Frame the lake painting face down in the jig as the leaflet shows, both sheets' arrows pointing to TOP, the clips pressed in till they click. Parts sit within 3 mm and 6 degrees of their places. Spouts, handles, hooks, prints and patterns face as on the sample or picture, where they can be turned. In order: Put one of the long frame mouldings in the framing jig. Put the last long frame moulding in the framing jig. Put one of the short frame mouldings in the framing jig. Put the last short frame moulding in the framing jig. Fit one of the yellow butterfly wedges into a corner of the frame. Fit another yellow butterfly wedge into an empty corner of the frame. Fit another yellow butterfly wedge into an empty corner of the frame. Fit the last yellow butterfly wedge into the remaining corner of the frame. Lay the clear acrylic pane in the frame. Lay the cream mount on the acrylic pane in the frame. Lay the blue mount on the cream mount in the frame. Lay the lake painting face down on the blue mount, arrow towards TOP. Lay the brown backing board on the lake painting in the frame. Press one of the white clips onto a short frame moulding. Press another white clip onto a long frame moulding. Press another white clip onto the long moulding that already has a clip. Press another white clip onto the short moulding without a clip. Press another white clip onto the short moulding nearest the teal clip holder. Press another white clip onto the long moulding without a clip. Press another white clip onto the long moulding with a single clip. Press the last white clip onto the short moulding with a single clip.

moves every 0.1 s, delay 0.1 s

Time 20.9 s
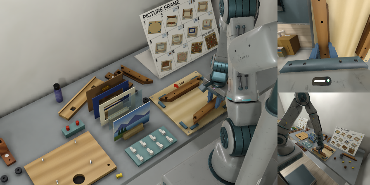C547 R577796509500600501437500577028e571654480

hold
R499499500500500500500
R500499500
hold
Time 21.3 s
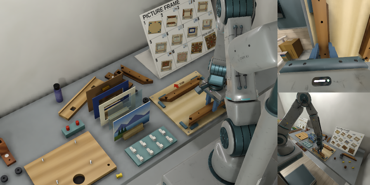C547 R576798508501600501441500580028e571655481

R500502501
R501506501500499501500
R502509501
R502509501
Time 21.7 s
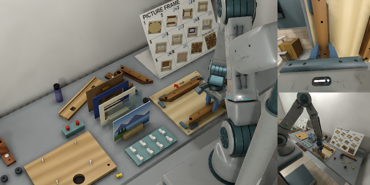C547 R576799509500600501440499580028e572656483

R500506500
R500503500
R500501500
hold
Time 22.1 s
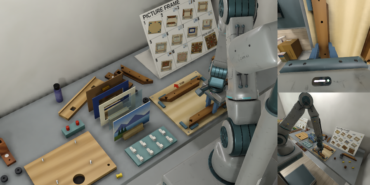C547 R577802509500600501440499580028e573658484

hold
R500500500500500500515
hold
hold
